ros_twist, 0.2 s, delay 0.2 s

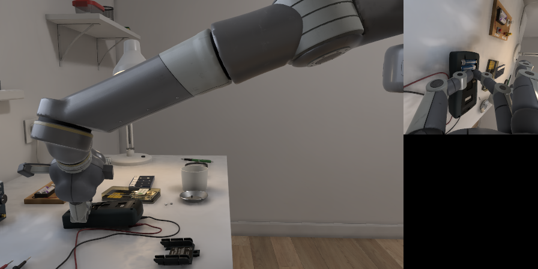R 621 503 55, 63 -36 -69, 53 -45 72, 0, tips 0 -7 172, 30 105 172, 0 13 180, -30 106 172. Camera -101 808 313, 74 -66 -15, -66 -75 0

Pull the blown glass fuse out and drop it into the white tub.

twist: {linear: {x: 0.006, y: -0.006, z: 0.065}, angular: {x: 0.02, y: 0.02, z: -0.02}}
gripper: {position: 0.000}
thumb: {thumb_x: 0.000, thumb_y: 0.000, thumb_z: 0.000}
index: {index_x: 0.000, index_y: 0.000, index_z: 0.000}
middle: {middle_x: 0.000, middle_y: 0.000, middle_z: 0.000}
ring: {ring_x: 0.000, ring_y: 0.000, ring_z: 0.000}
